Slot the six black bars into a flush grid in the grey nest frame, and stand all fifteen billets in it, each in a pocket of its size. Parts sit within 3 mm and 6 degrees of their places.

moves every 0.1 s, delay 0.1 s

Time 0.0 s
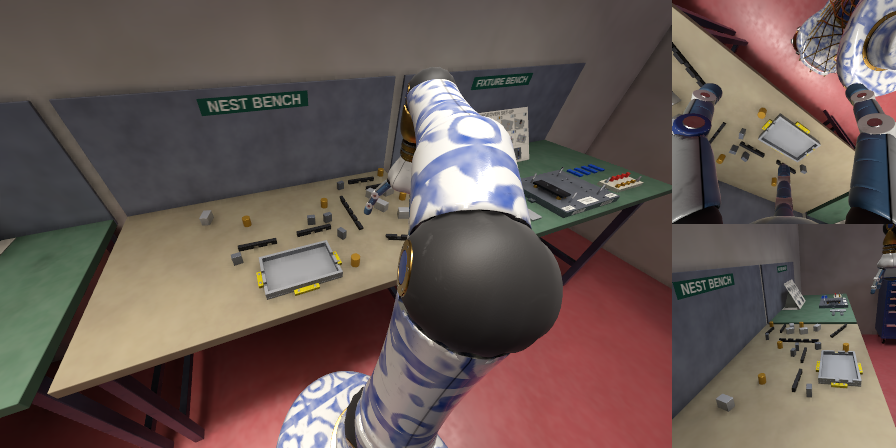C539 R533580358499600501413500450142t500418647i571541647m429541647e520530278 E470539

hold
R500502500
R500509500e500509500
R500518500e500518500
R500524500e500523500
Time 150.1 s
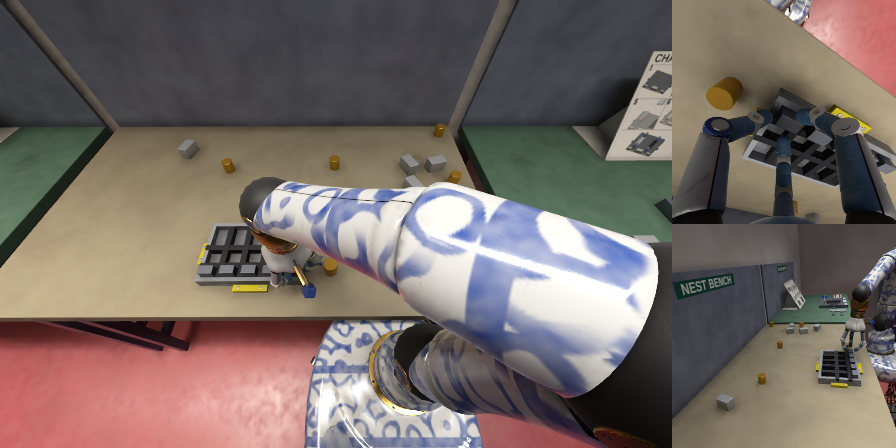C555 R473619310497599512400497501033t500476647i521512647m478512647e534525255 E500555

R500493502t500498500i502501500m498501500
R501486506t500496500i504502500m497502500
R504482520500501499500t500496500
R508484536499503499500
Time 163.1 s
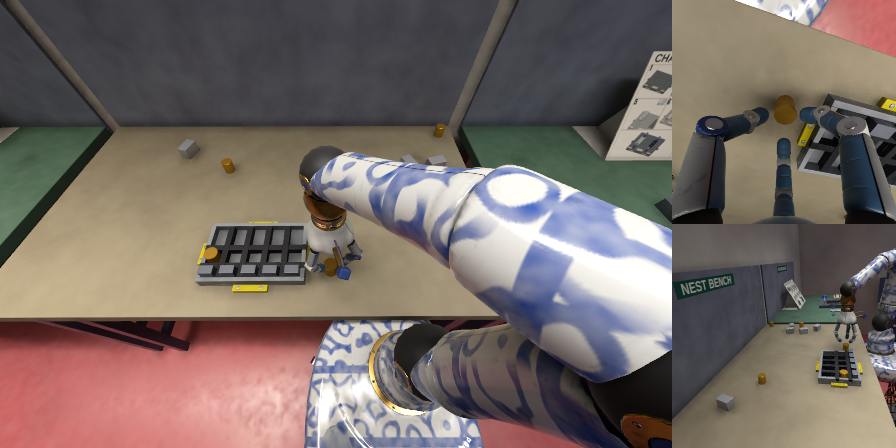C555 R493618315500600500403500525042t500472646i525515646m475514647e538526253 E500555

R500508498
R500510499
R500511499
R500511500t500502500i498498500m503499500
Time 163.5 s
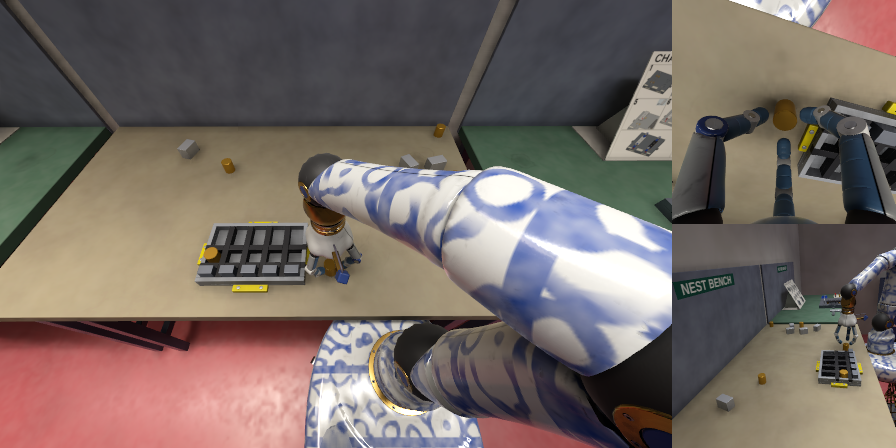C555 R493621315501600500404501526042t500472646i525515646m475514647e537525255 E500555

R500509500t500507500i493496500m505497500
R500506500t500509500i494496500
Rt500504501m505497500
Rt500504501i496498500m501500500
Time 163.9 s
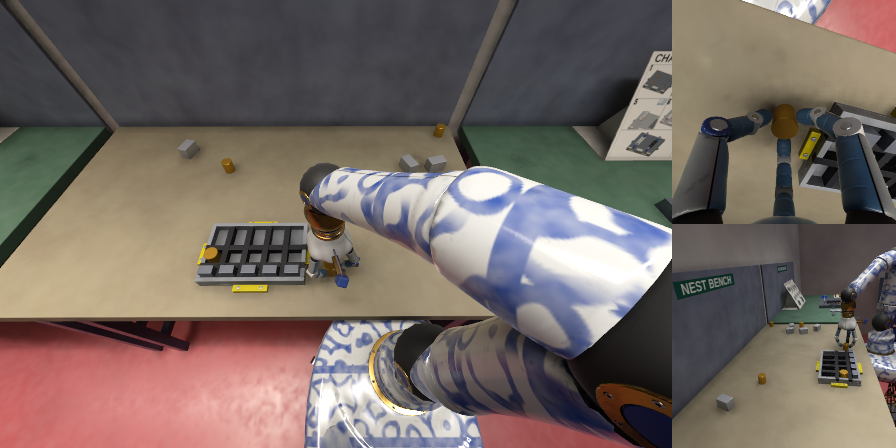C555 R493625315501600500404501526032t500477646i520512647m478512647e537525256 E500555

R500500500t500501499i496498498m506497498
Rt500505497i492495496m510495495
Rt500506496i490494495m512493494
Rt500507497i490494495
Ri490495495
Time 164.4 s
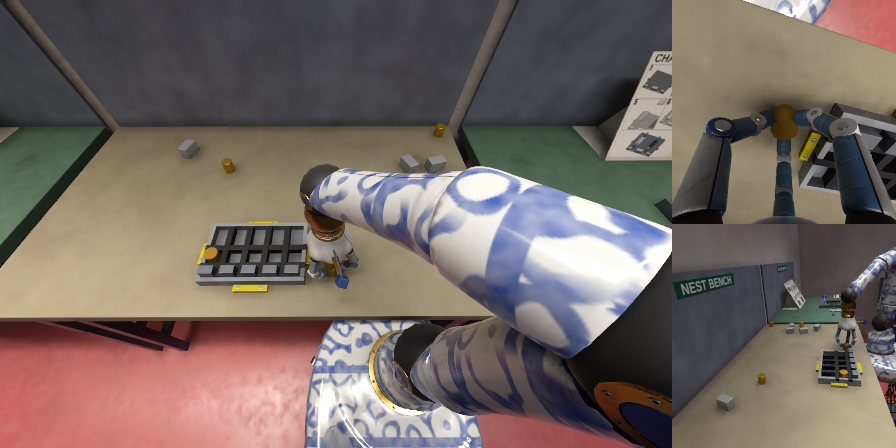C555 R493625314501600500404501526027t500479646i518510646m480511646e537525256 E500555

hold
R500498500
R501491500
R498482501
R487473502
R473466504t500507497i489495495m512494495
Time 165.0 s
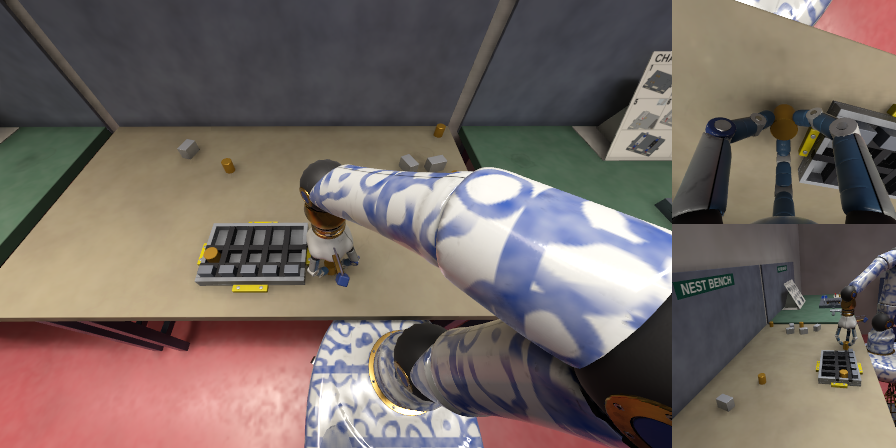C555 R493620315501600500404500526027t500479646i518510646m480511646e537525255 E500555

R457471505t500509496i487494494m514493494
R444480506t500510495i486494493m515492493
R437489507t500511495i485493492m516492492
R436495507
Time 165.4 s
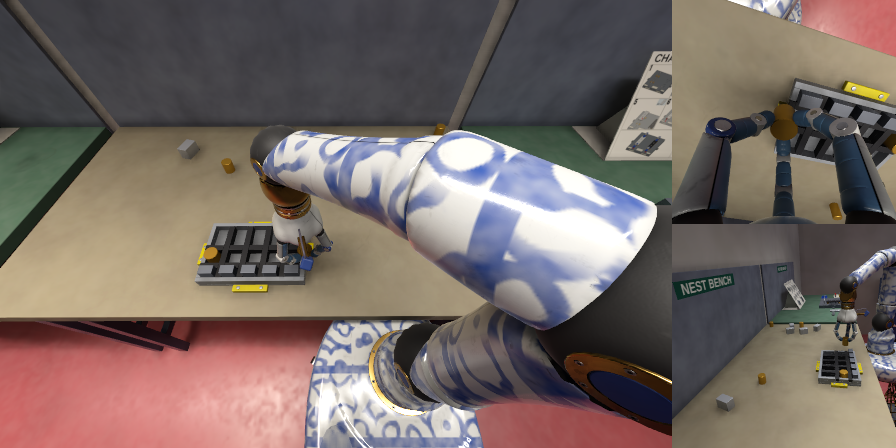C555 R473609317501600500404501526026t500480645i518510646m480511646e530525267 E500555

R435501507t500510496
R437505506
R447508505500500501500
R460511504e470513522
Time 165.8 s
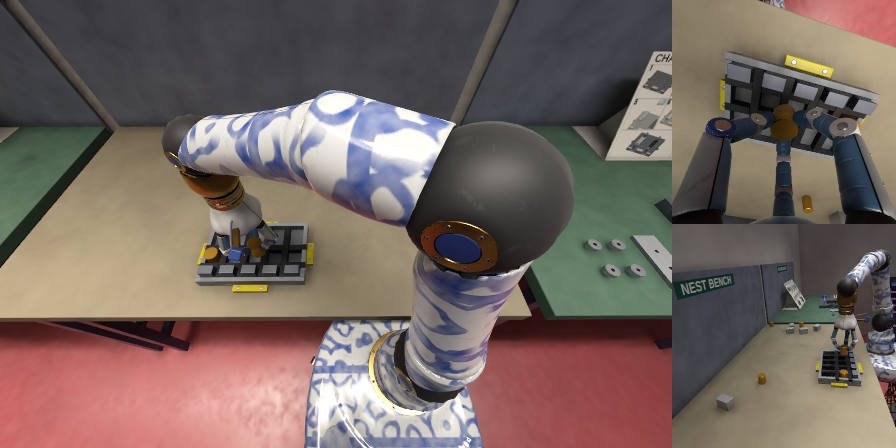C555 R447610319502600500404502527026t500480645i518510645m480511646e514530284 E500555

R473513503e478510513
R482513502e485507508
R492510501
R497506501
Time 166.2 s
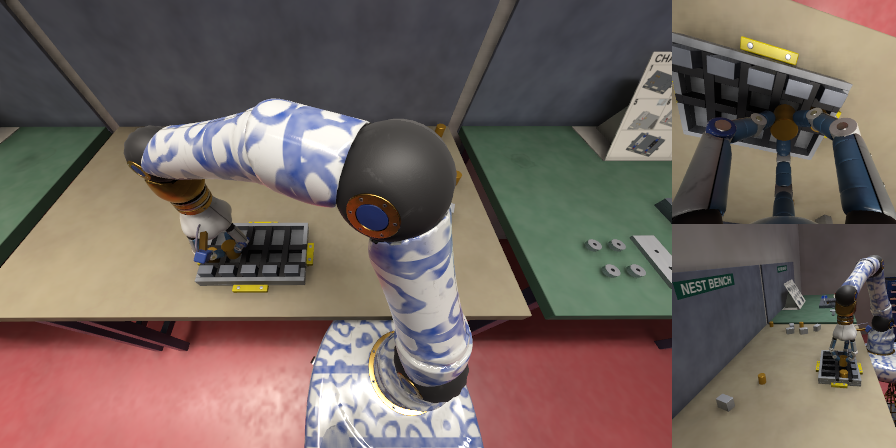C555 R436615320502600499404502527026t500480646i518510645m480511646e507533289 E500555

R500502500
hold
hold
hold
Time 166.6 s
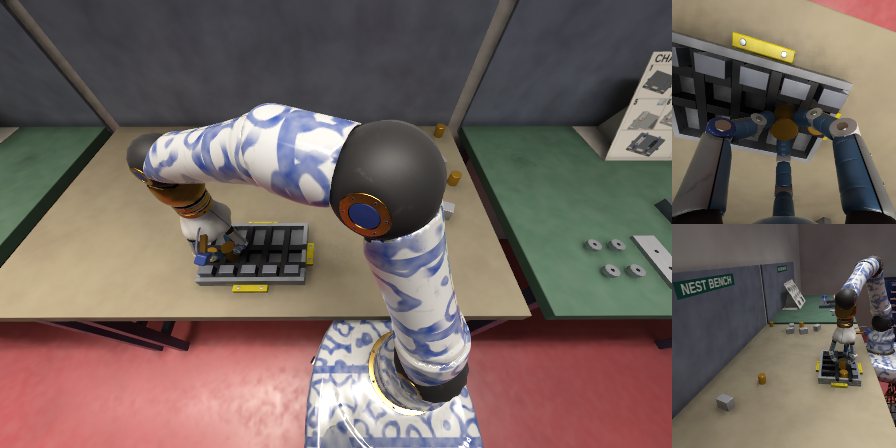C555 R436617321501600500404501527026t500480646i518510645m480511646e507533289 E500555

hold
R500500499
R499501499
R499502499
R500502500
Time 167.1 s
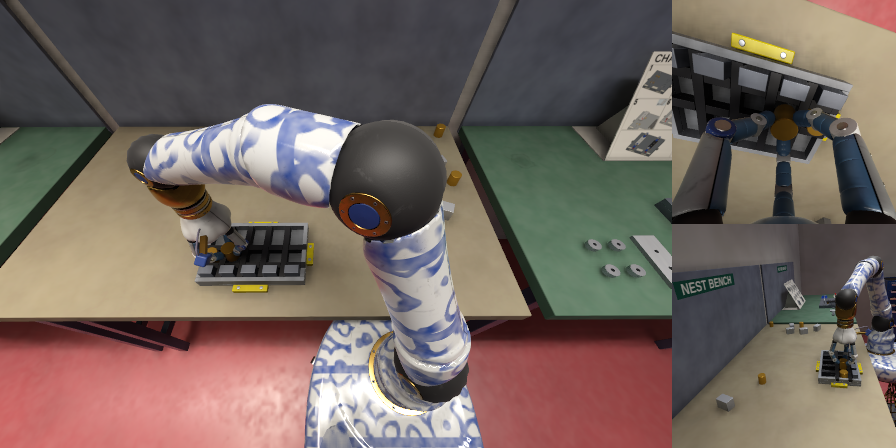C555 R436617320501600500404501527026t500480646i518510645m480511646e507533289 E500555

R501503500
R501504500
R500503500
R500501500
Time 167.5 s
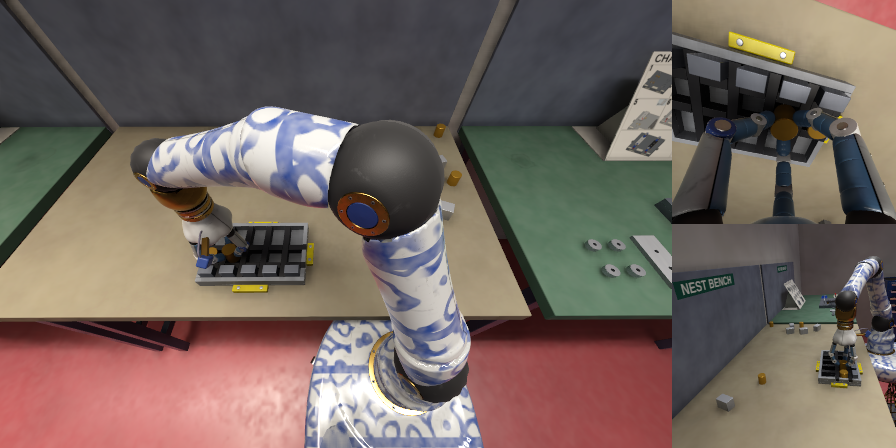C555 R436619320501600500404501527026t500480646i518510645m480511646e507534289 E500555

hold
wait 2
R501502500
R501505500
R501507500
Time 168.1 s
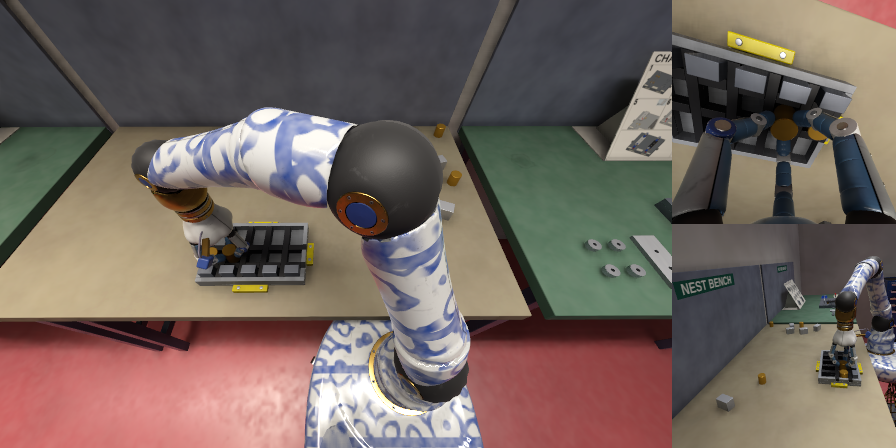C555 R436620320501600500404501527026t500480646i518510645m480511646e506534290 E500555

R500507500t500507497i489495495m512494495
R500505500t500502499i496498498m504498498
R500502500t500499500i501500500m499500500
hold
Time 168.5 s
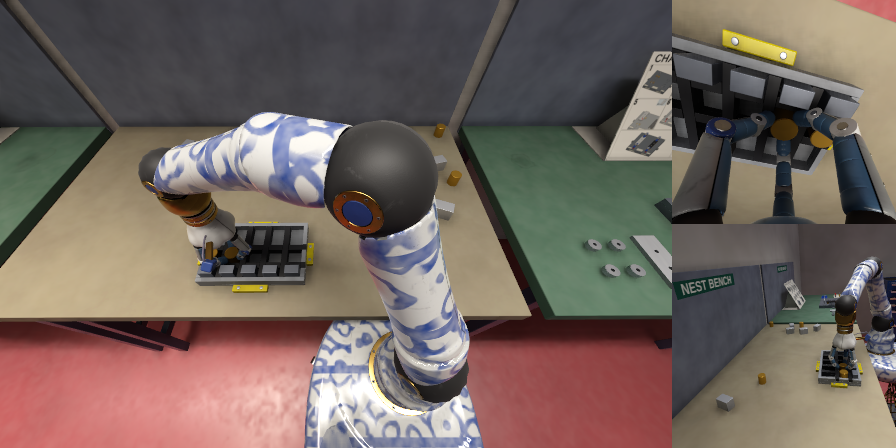C555 R436623320501600500404501527028t500479646i518510646m480511646e506534290 E500555

hold
R501497500m501500500
R501493500t500498500i501501500m499501500
R501491500m498501500
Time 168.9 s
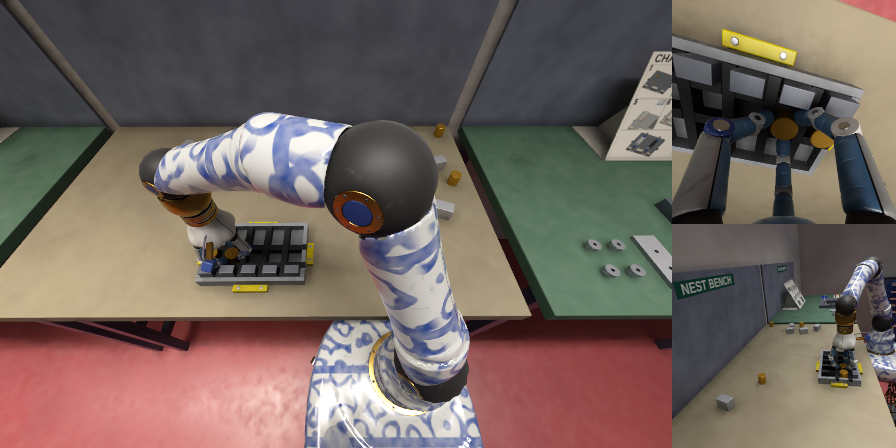C555 R436622320501600500404501527030t500478646i520511646m478512647e506534290 E500555

R500492500
R500495500t500499500i501501500m499501500
Rt500498500i502501500
Ri502502500
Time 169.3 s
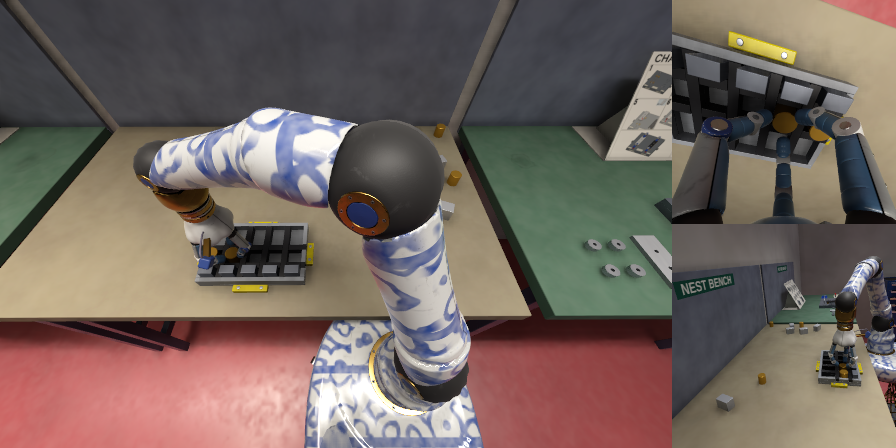C555 R436620320501600500404501527035t500475646i521512646m477513647e507534289 E500555

Rt500498501
Ri501501501
hold
R501496500t500497500i503501500m498502500
R503489501i502501500
R513485506
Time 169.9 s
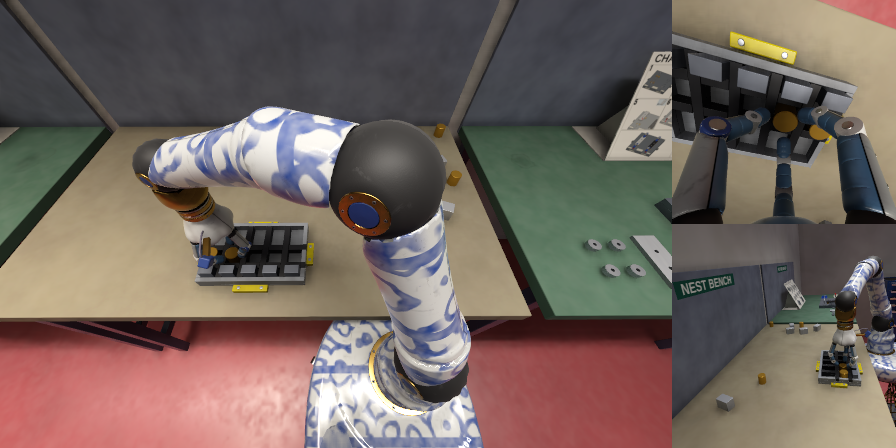C555 R436618321501600500404501527040t500472647i524514646m476514647e508533289 E500555

R528485513
R542488519500501500500
R551491523500502500500
R555493525500502499500
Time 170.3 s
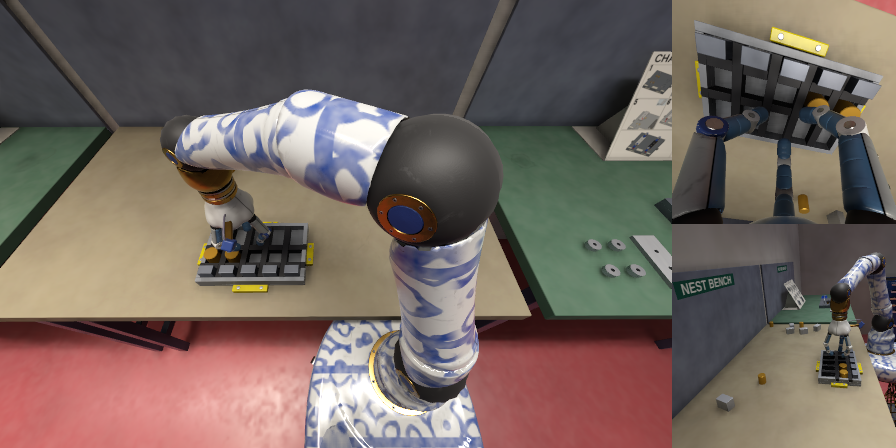C555 R452612328500600500404500528042t500471647i525514647m475515647e517529284 E500555

R556495525500502499500
R555496525500502499500
R556496525500502500500
R556497525500502499500
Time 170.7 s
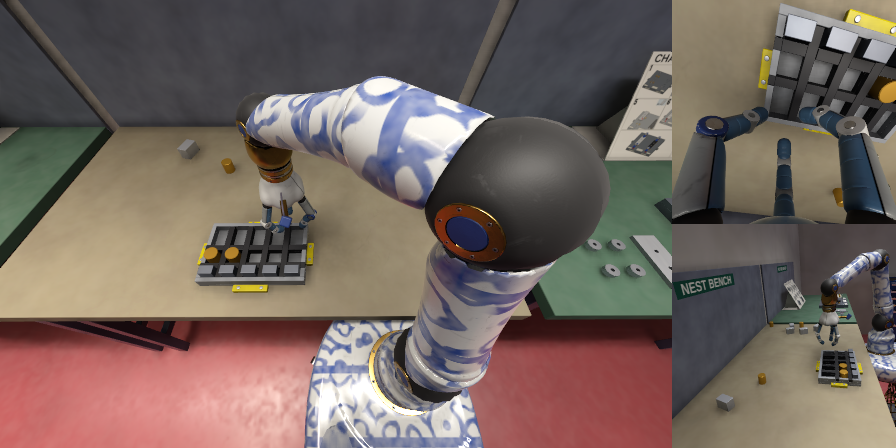C555 R476611339500600500405500530042t500471647i525514647m475515647e526526278 E500555

R557498525500502499500
R555499525500502499500
R555498525500502499500
R556499526500502499500
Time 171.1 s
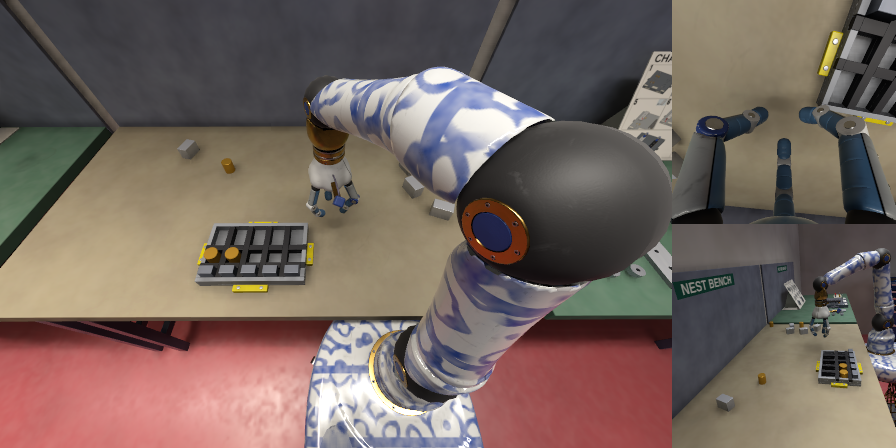C555 R496610348500600500406500533042t500471647i525514647m475515647e529526277 E500555

R556500526500502499500
R556500525500502499500
R556500525501502500500
R556501526501502500500
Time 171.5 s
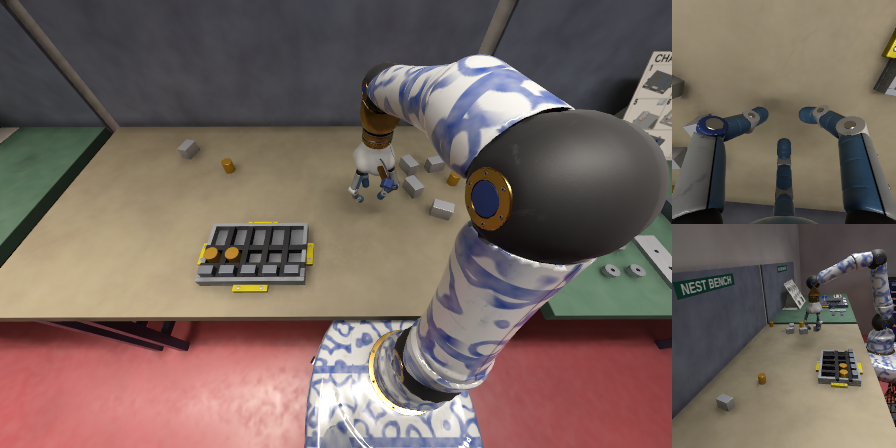C555 R523610360500600500407500536042t500471647i525514647m475515647e533527282 E500555

R555501526500502499500
R555502526500502499500
R555503525501502499500
R555503525501502500500
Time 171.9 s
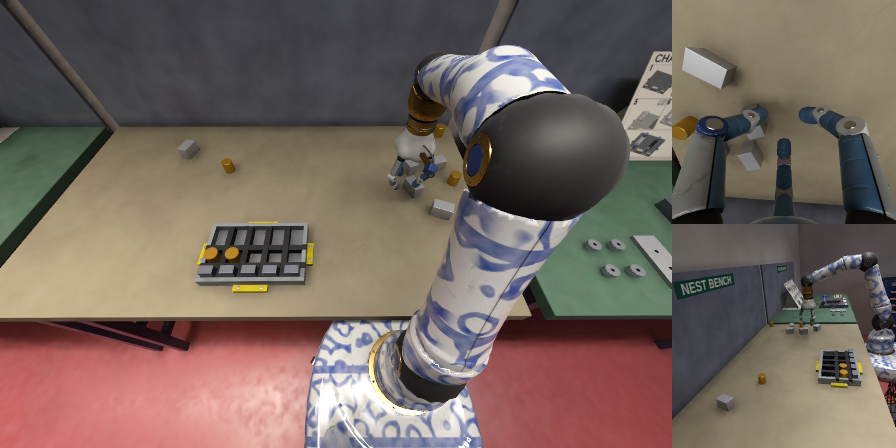C555 R547611371500600500408500538042t500471647i525514647m475515647e537530292 E500555

R555504526501502500500
R556505526501502499500
R555506525501502499500
R549507523501502500500
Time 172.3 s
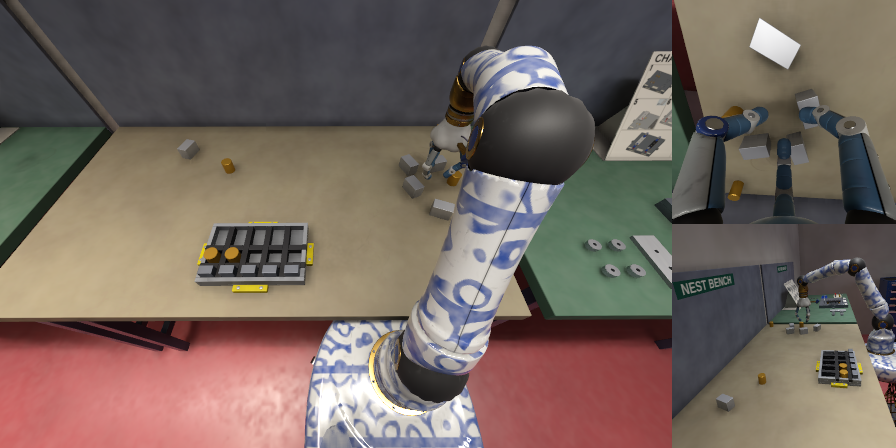C555 R570612382500600500409500541042t500471647i525514647m475515647e545536306 E500555

R540508519
R530508514501501499500
R522508511
R514507507
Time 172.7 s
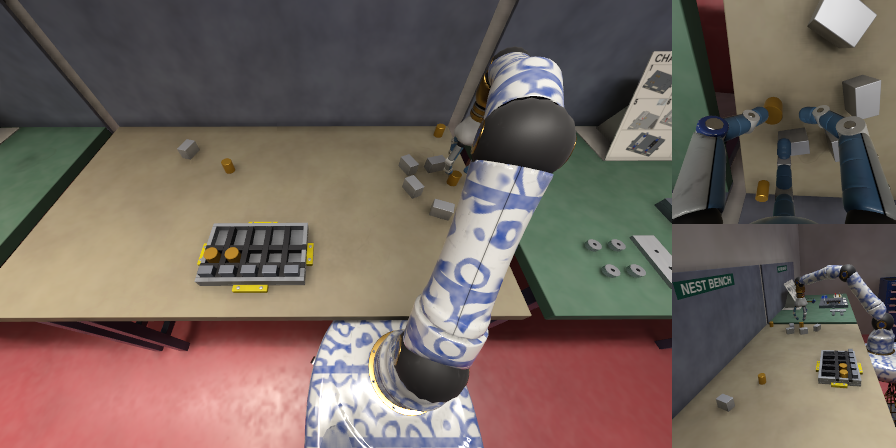C555 R584616388500600500409500542042t500471647i525514647m475515647e552543314 E500555

R507506504
hold
R500501500500500500500
hold
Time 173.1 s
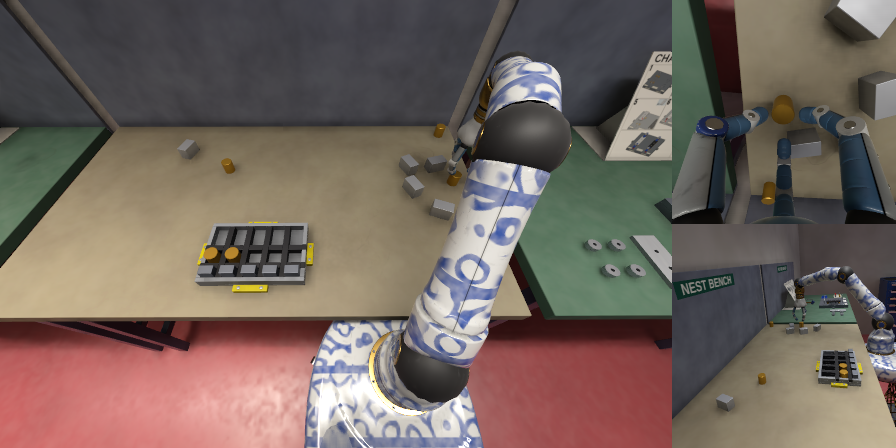C555 R586617389500600501409500542042t500471647i525514647m475515647e553544315 E500555

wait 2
R500502500
R500504499500501500500
R500508499
R501510499
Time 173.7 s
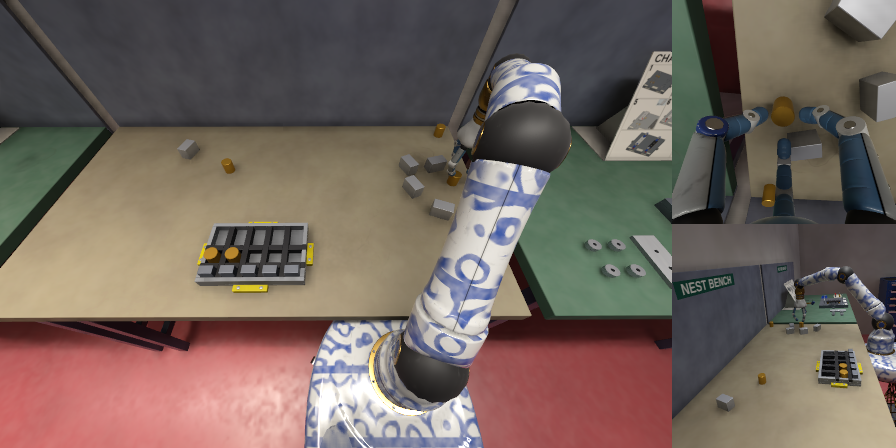C555 R586619389500600501410500543042t500471647i525514647m475515647e553544315 E500555

R501512500
R500512500t500503500i498499500m502498500
R499509500t500505500i496498500m507496500
R500506500t500505500m504497500
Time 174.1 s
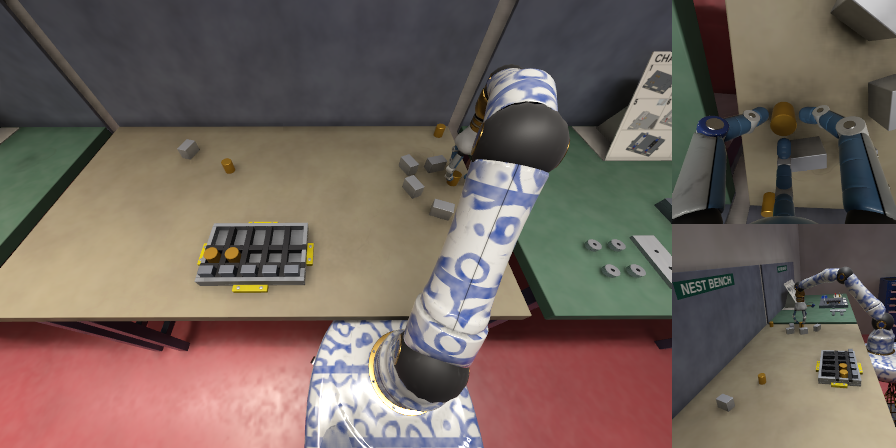C555 R586624389500600500410500543038t500473647i523513647m477513647e553545316 E500555

Rt500505500i496498500m504498500
R500501500t500505500i496498500m504498500
Rt500505500i496498500
Rt500502499i497498499m504498499
Rt500506497i493496496m509495495
